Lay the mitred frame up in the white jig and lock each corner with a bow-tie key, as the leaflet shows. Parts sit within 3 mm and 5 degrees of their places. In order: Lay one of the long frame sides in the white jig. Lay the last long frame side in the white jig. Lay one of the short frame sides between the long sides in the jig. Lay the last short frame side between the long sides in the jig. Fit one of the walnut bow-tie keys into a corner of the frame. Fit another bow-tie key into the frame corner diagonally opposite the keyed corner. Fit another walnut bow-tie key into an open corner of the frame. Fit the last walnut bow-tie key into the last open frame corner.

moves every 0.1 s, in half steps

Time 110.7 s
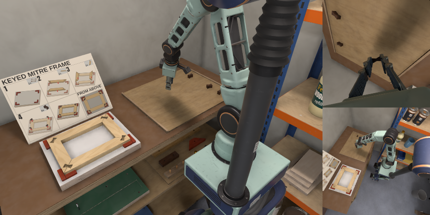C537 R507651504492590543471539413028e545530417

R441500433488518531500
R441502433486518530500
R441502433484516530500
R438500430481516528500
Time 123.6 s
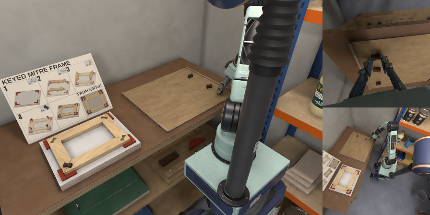C537 R580671523469591527434500425029e581545446

hold
hold
hold
hold
R500478500
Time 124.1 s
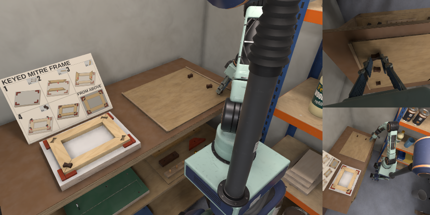C537 R580671523469591527434500425028e581545446

R497454498
R477434490501504498500
R454428481500508500500
R428438469500512500500
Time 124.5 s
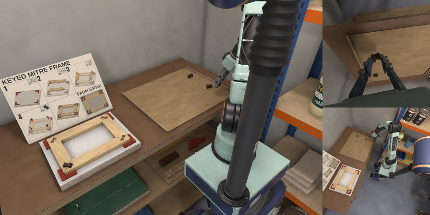C537 R573656521470591530431501428028e576538437

R411458461500516500500
R401478458499518502500
R399488456497518500500
R399496456497518500500
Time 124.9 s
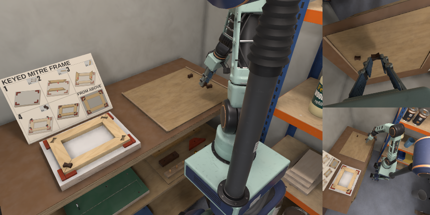C537 R552652511475591533422500438028e565530424

R399498456499518502500
R399500456499518502500
R401500458500518500500
R399500456500518500500
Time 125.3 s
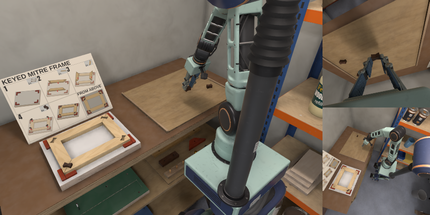C537 R530652502479591536414500449028e558527415

R399498456499520502500
R399498456499520502500
R401500458499518502500
R399500456499518502500
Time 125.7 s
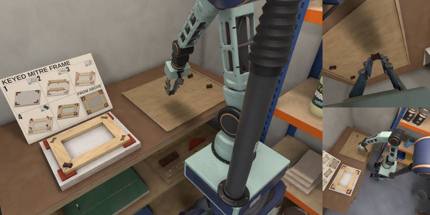C537 R508651493484591538408499462028e549527409

R401500455499520502500
R399500454502520501500
R396500454502520501500
R398500455500520500500e431518468
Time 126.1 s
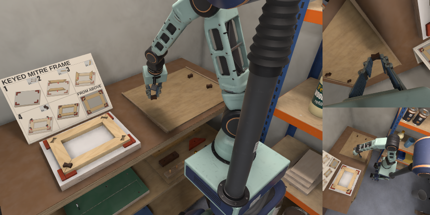C537 R486651483489591540403499476028e537529404

R399500456499518502500e428522469
R399500456499518502500e432524470
R398500455500520503500e433530472
R396502454502518501500e434534474
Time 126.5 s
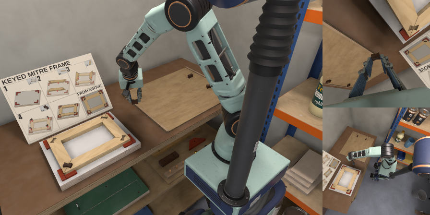C537 R464651473495591541400499490028e522534397

R398502455500518500500
R399502456499518502500
R401502458499518502500
R408504458502516501500
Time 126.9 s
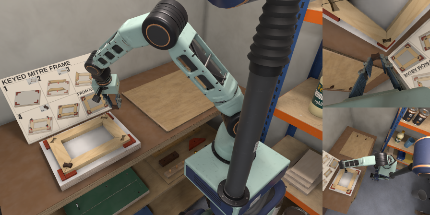C537 R442652463501591540400499504028e507544393

R422508464502514501500
R443512475500510503500
R467512487499506502500
R485508496
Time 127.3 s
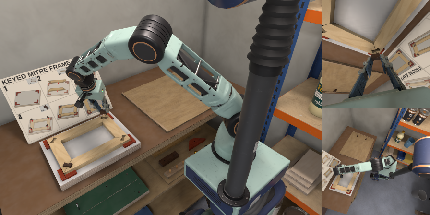C537 R432654458503591540401499511028e498552390

R494504498
hold
R498500499
hold
hold
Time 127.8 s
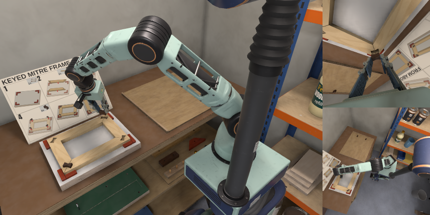C537 R431654458503591540401498511028e498552390

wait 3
R500502500
R500506500
R500510500
R500512500
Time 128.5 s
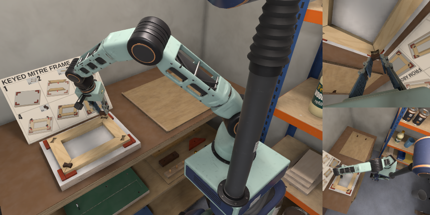C537 R431656458503591540401498511028e497553390

R500512500
R500512500
R500512500
R500510500
